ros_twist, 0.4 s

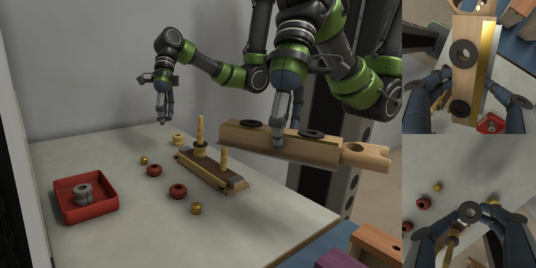R 462 -265 970, 0 0 -100, -72 -70 0, 33, tips 0 -25 145, 12 27 146, -12 24 146. L 485 177 1051, -13 -5 -99, 92 36 -14, 51, tips 0 32 145, 12 -35 146, -12 -35 146. Base. Camera 884 429 1203, -60 -73 -34, -78 63 2

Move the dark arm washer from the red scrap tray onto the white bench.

right_twist: {linear: {x: -0.110, y: -0.053, z: -0.020}, angular: {x: 0.00, y: -0.02, z: 0.07}}
right_gripper: {position: 0.019}
right_thumb: {thumb_x: 0.000, thumb_y: 0.000, thumb_z: 0.000}
right_index: {index_x: 0.000, index_y: 0.000, index_z: 0.000}
right_middle: {middle_x: 0.000, middle_y: 0.000, middle_z: 0.000}
left_twist: {linear: {x: 0.000, y: 0.000, z: 0.000}, angular: {x: 0.00, y: 0.00, z: 0.00}}
left_gripper: {position: 0.036}
left_thumb: {thumb_x: 0.000, thumb_y: 0.000, thumb_z: 0.000}
left_index: {index_x: 0.000, index_y: 0.000, index_z: 0.000}
left_middle: {middle_x: 0.000, middle_y: 0.000, middle_z: 0.000}
cmd_vel: {linear: {x: 0.000, y: 0.000}, angular: {z: 0.000}}
